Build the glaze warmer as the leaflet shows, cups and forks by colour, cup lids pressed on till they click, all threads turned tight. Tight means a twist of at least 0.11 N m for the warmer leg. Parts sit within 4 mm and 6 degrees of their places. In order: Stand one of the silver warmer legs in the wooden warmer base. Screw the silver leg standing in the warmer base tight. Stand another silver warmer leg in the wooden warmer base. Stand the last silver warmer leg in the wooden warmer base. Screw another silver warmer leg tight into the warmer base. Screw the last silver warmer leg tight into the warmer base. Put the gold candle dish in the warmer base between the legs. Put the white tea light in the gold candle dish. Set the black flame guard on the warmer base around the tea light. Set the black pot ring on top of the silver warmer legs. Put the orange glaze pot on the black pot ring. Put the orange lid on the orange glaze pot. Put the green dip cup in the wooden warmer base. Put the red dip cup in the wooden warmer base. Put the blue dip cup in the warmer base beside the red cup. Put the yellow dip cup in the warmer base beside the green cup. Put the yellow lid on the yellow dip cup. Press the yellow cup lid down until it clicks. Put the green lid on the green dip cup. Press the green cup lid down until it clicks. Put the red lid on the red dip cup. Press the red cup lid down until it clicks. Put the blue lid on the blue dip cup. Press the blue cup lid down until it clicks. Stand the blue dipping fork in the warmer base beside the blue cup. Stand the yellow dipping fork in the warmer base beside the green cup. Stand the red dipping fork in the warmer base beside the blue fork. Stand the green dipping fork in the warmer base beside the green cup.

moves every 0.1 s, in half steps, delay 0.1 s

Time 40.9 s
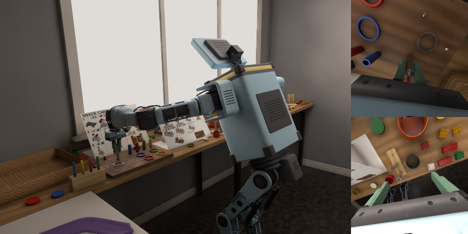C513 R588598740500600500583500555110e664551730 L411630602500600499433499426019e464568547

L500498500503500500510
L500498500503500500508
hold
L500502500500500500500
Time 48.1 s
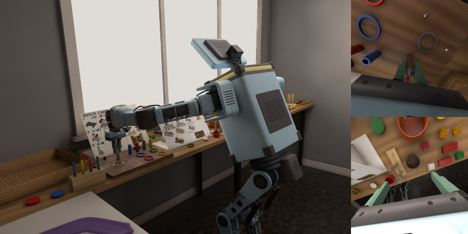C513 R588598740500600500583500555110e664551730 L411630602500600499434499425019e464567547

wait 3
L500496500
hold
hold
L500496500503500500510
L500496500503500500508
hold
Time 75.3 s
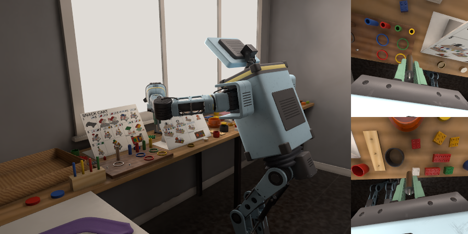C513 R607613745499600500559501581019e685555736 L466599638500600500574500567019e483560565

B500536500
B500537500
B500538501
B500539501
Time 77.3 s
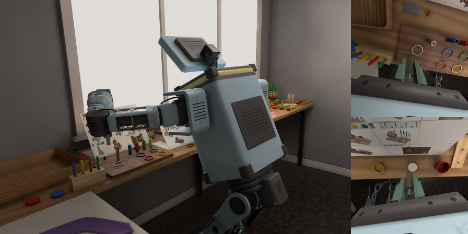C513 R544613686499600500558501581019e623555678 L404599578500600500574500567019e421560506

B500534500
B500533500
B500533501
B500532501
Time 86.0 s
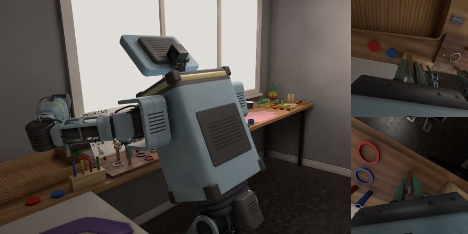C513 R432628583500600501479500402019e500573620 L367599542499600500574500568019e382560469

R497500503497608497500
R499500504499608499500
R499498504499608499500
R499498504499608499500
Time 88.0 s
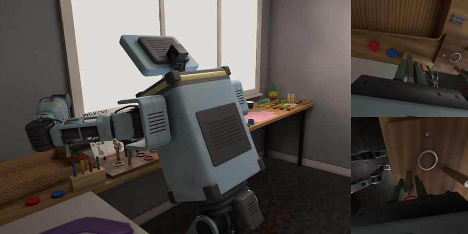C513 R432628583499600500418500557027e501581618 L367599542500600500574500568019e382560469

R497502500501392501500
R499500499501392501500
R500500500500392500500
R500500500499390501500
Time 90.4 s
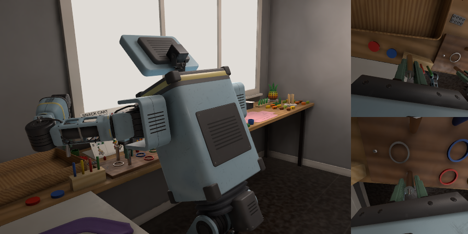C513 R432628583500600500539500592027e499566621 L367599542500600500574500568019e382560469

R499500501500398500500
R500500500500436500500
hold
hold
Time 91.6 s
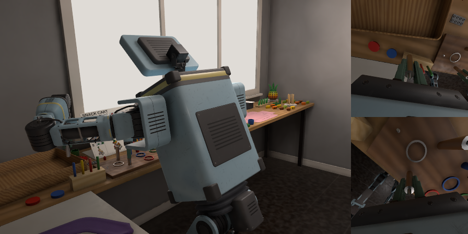C513 R432628583500600500486500599019e499565621 L367599542500600500574500568019e382560469

R499500499499610499500
R499500499499608499500
R499500499499610499500
R499500499499610499500
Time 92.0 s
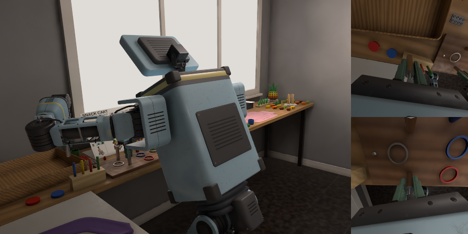C513 R432628583500600501562500579019e499566621 L367599542500600500574500568019e382560469

R499500499499608499500
R497500500497608500500
R497500500497610500500
R497500500499610499500
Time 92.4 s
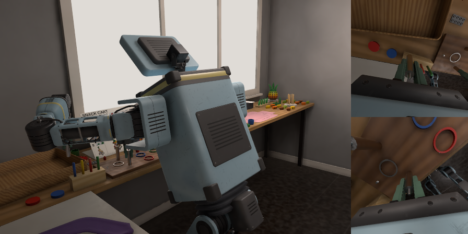C513 R432628582500600501600500507019e499568621 L367599542499600500574500568019e382560469

R497498500499610499500
R499498501497608500500e500502500
R499498501499610499500
R497498503499610499500
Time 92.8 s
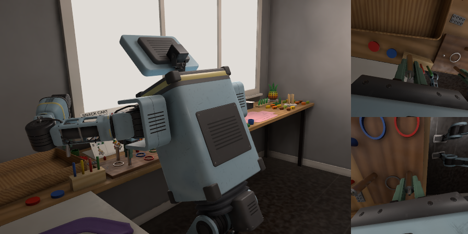C513 R432628582500600500573500432019e499570621 L367599542499600500574500568019e382560469

R497498503499610499500
R497498503499610499500
R499498501499610499500
R500498503499610499500
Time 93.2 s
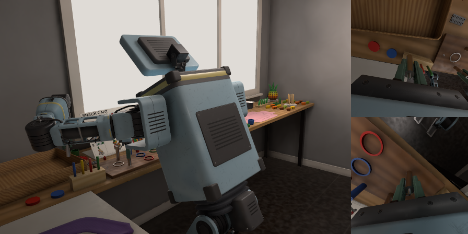C513 R432628583500600500499500400019e500572620 L367599542500600500574500568019e382560469

R500498503499610499500
R500498503499608499500
R500498503499610499500
R500498503497610500500
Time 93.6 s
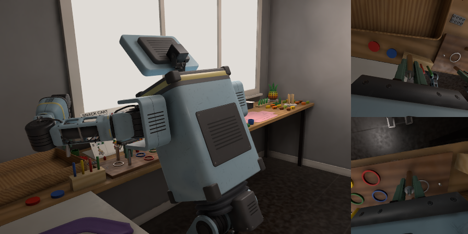C513 R432628583500600501426500433019e500575620 L367599542500600500574500568019e382560469

R500498503497610500500
R501498501499610499500
R501498501499608499500
R501498501499610499500
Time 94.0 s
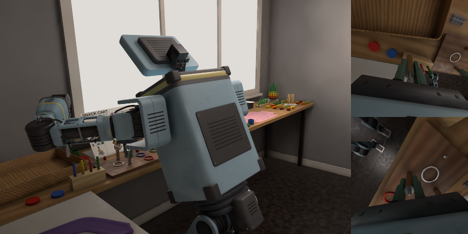C513 R432628583500600501400500510019e500578619 L367599542500600500574500568019e382560469

R501498501499602499500
R501498501497562500500
R501498501497522500500
hold
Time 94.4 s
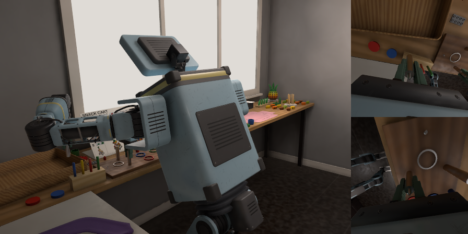C513 R432628583500600500429500570019e501582618 L367599542500600500574500568019e382560469

hold
R500498503500498500510
R500498503500498500508
hold
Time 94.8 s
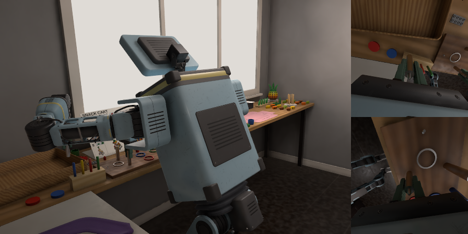C513 R432628583500600500430499572023e501582618 L367599542500600500574500568019e382560469

hold
R501500499499492499500
R500500500500454500500
R500500500499414501500
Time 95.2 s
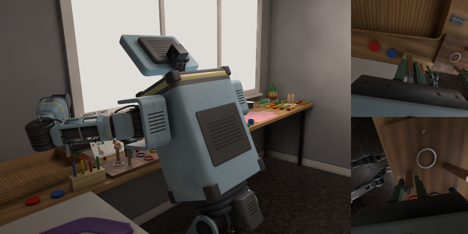C513 R432628583500600500428500570027e501582618 L367599542500600500574500568019e382560469

R500500500499396501500
R499500501501392501500
R497500500501390501500
R499500499501392501500
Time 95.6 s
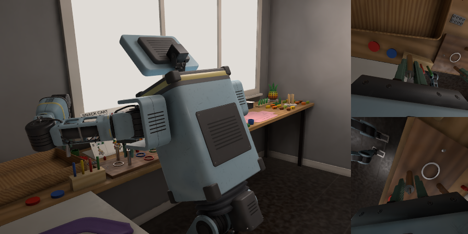C513 R432628583500600500400500505027e501578619 L367599542500600500574500568019e382560469

R499500499499392501500
R500498500499392501500
R500500500501390501500
R499500499501392501500
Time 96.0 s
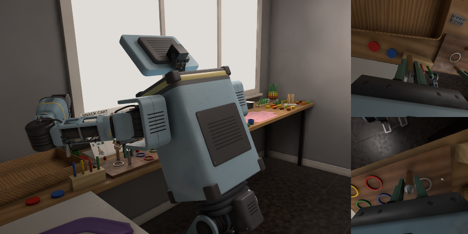C513 R432628583500600499428499430027e500575620 L367599542500600500574500568019e382560469

R499498499499392501500
R500500497499392501500
R500500500501390501500
R500500500501392501500
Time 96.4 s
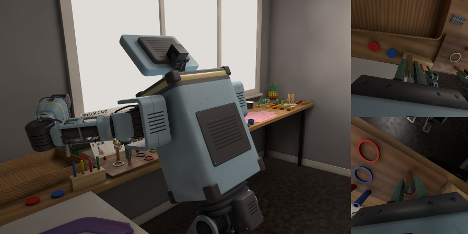C513 R432628583500600499502499400027e500572620 L367599542500600500574500568019e382560469

R500500497499392501500
R500500497499390501500
R501500499501390501500
R503500500501392501500
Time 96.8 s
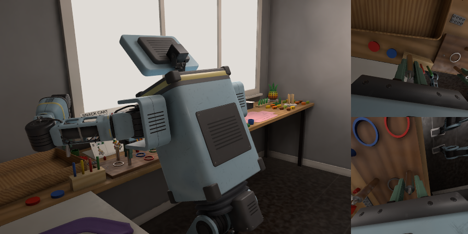C513 R432628582500600499575500434027e499569621 L367599542500600500574500568019e382560469

R501500499499392501500
R500500500499392501500
R501500501501392501500
R501498501501392501500
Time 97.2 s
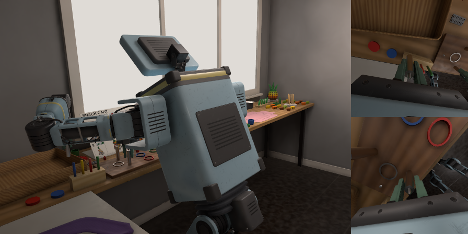C513 R432628582500600499600500510027e499568621 L367599542500600500574500568019e382560469

R501498501500392500500
R501500501500392500500
R500502500500390503500
R500500500500390503500
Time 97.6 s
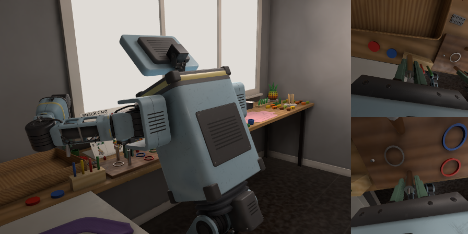C513 R432628583500600500561500579027e499566621 L367599542500600500574500568019e382560469

R501500501501392501500
R501500501500400500500
R500500500500436500500
hold
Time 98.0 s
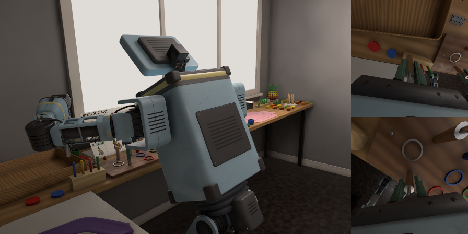C513 R432628583500600500485500599027e499565621 L367599542500600500574500568019e382560469

hold
R500500500500500500485
hold
hold
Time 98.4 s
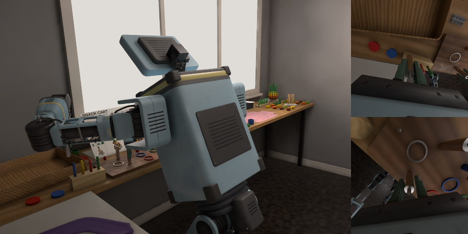C513 R432628583500600500475500597027e499564621 L367599542500600500574500568019e382560469

hold
R500500500500508500500
R500500500499546499492
R500500500499588499500
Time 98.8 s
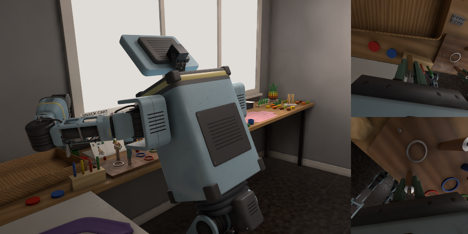C513 R432628583500600500477500597019e499564621 L367599542500600500574500568019e382560469

R500500500499606499500
R499500499499608499500
R499500499499610499500
R499500499497610497500
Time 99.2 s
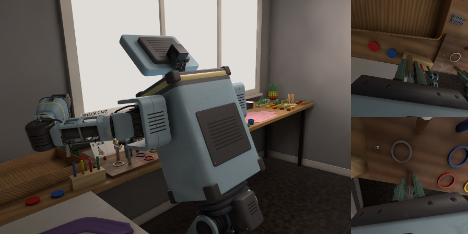C513 R432628583499600501548500588019e499566621 L367599542500600500574500568019e382560469

R499500499497608497500
R499500499499610499500
R497500500499610499500
R499500501499610499500
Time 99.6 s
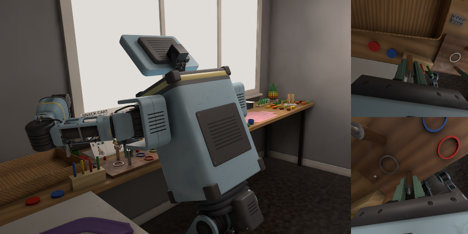C513 R432628582500600501597500524019e499568621 L367599542500600500574500568019e382560469

R499500501499608499500
R499498501499610499500e501502501
R499498501499610499500
R499498501499608499500
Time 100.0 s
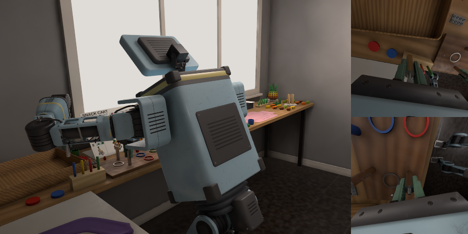C513 R432628582500600500583500445019e499569621 L367599542500600500574500568019e382560469

R499498501499608499500
R500498503499610499500
R500498503499610499500
R500498503499608499500
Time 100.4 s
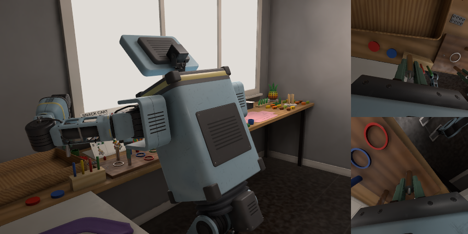C513 R432628583500600500516501401019e499571620 L367599542500600500574500568019e382560469

R500498503499608499500
R500498503499610499500
R500498503499610499500
R501498501497610500500
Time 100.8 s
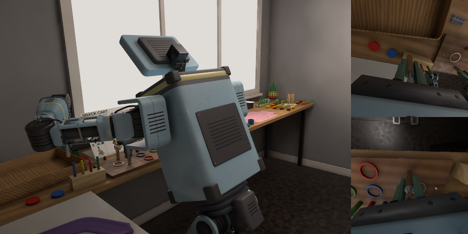C513 R432628583500600501439500421019e500574620 L367599542500600500574500568019e382560469

R501498501497610500500
R501498501496610499500
R501498501497610500500
R501498501499610499500
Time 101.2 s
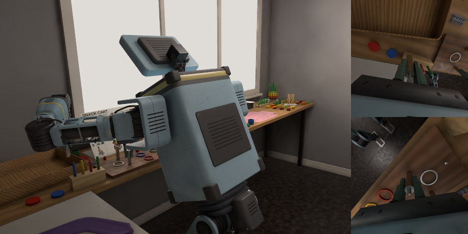C513 R432628583500600500400500492019e500577619 L367599542500600500574500568019e382560469

R501498501499608499500
R501498501499602499500
R501498501499564499500
hold
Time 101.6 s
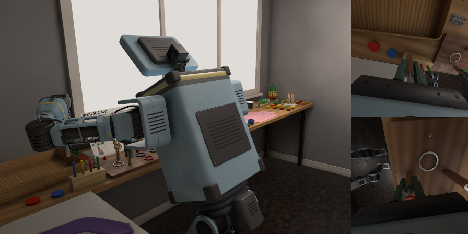C513 R432628583500600500425500567019e501581618 L367599542500600500574500568019e382560469

hold
hold
R500498503500500500510
R500498503500500500508
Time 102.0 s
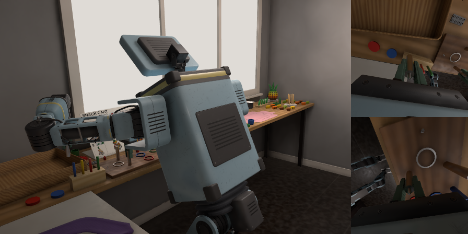C513 R432628583500600500432500574019e501582618 L367599542500600500574500568019e382560469

hold
hold
R500500497499474499500
R499500499500430500500
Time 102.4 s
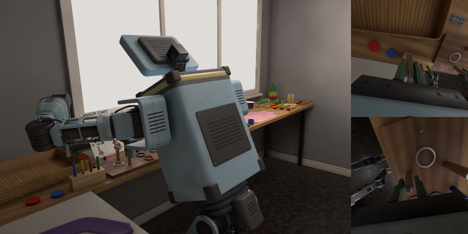C513 R432628583500600500431500572027e501582618 L367599542500600500574500568019e382560469

R500500500499402501500
R500500500499394501500
R500500500500390503500
R499500501501390501500
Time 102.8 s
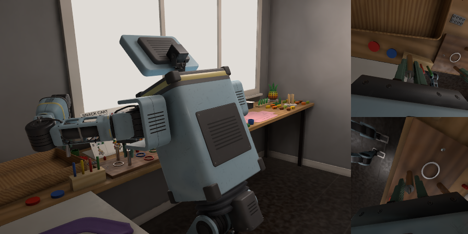C513 R432628583500600499400500508027e501579619 L367599542500600500574500568019e382560469

R499500499500392500500
R499500499500392500500
R499500499500392503500
R499500499500392503500
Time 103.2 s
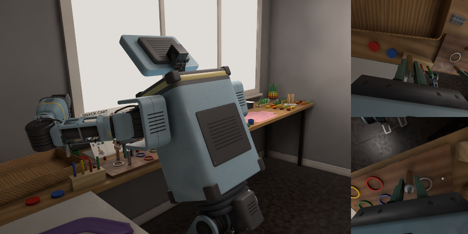C513 R432628583500600500426500432027e500575620 L367599542500600500574500568019e382560469

R500498500501392501500
R500500500500392500500
R500500497499390501500
R499498499500390503500
